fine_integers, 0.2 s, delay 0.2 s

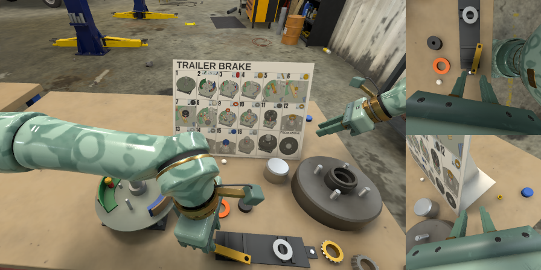R 542 -471 918, 45 43 -78, 69 -73 0, 29. L 321 -66 900, -10 -19 -98, -87 49 -1, 31. Base. Head -12 42. Camera 183 -18 1297, 73 -15 -67, -21 -98 0
54210,-47121,91819,-25608,-10143,-8927,2901,32115,-6575,89951,14932,-25531,1679,3054,0,0,0,-2084,7348

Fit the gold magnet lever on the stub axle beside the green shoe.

61723,-50604,88382,-27095,-7407,-9666,2901,31836,-6695,87896,14590,-25710,1636,3055,-1,4,3,-2066,7347
